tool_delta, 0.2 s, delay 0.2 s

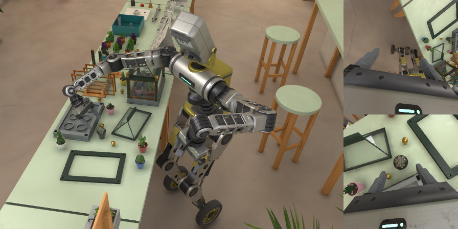R -376 1218 1318, 54 81 -23, -39 0 -92, 80. L 88 933 829, -16 97 20, -59 -26 77, 110. Base. Camera 1315, 2 66 75, 100 -4 0

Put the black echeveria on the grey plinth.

R499500505500500500500 L500500500
